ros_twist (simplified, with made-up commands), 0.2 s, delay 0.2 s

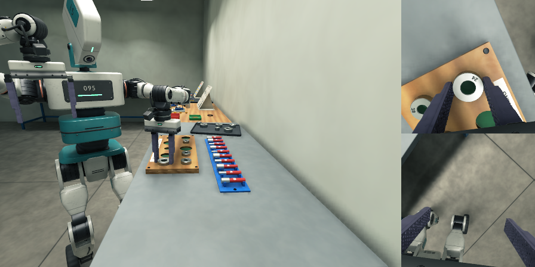R 420 -160 226, 0 0 -100, 0 -100 0, 128. L 537 180 35, 0 0 -100, -77 -64 0, 51. Base. Camera 1215 -134 367, -78 56 -29, 58 81 2

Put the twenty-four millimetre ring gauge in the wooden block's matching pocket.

right_twist: {linear: {x: 0.000, y: 0.000, z: 0.000}, angular: {x: 0.00, y: 0.00, z: 0.00}}
right_gripper: {position: 0.128}
left_twist: {linear: {x: -0.002, y: -0.001, z: 0.004}, angular: {x: 0.00, y: 0.00, z: 0.00}}
left_gripper: {position: 0.066}
cmd_vel: {linear: {x: 0.000, y: 0.000}, angular: {z: 0.00}}
